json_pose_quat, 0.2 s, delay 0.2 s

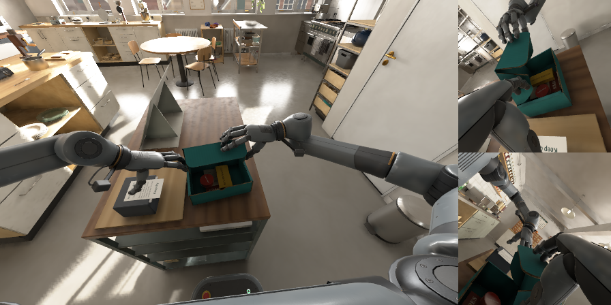R 485 -64 1040, 1 67 -74, -11 74 67, 95, tips 17 -10 123, 29 103 125, 6 100 125, -18 103 121. L 426 190 987, -1 1 -100, -51 86 2, 96, tips 17 37 106, 32 -129 107, 6 -133 106, -20 -130 104. Base. Camera 128 -6 1413, 69 -6 -72, -9 -100 0
{"right": {"position": [0.485, -0.064, 1.040], "rotation": [0.025, -0.049, 0.932, 0.359], "gripper": 0.095, "thumb": [0.017, -0.010, 0.123], "index": [0.029, 0.103, 0.125], "middle": [0.006, 0.100, 0.125], "ring": [-0.018, 0.103, 0.121]}, "left": {"position": [0.426, 0.190, 0.987], "rotation": [0.006, 0.266, -0.964, -0.007], "gripper": 0.096, "thumb": [0.017, 0.037, 0.106], "index": [0.032, -0.129, 0.107], "middle": [0.006, -0.133, 0.106], "ring": [-0.020, -0.130, 0.104]}, "base": [0.000, 0.000, 0.000]}

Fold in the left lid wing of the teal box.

{"right": {"position": [0.480, -0.065, 1.035], "rotation": [0.038, -0.062, 0.932, 0.355], "gripper": 0.080, "thumb": [0.017, -0.010, 0.122], "index": [0.029, 0.102, 0.125], "middle": [0.006, 0.090, 0.126], "ring": [-0.018, 0.103, 0.122]}, "left": {"position": [0.423, 0.188, 0.983], "rotation": [0.008, 0.271, -0.963, -0.012], "index": [0.032, -0.130, 0.106], "middle": [0.006, -0.131, 0.107], "ring": [-0.021, -0.130, 0.104]}}
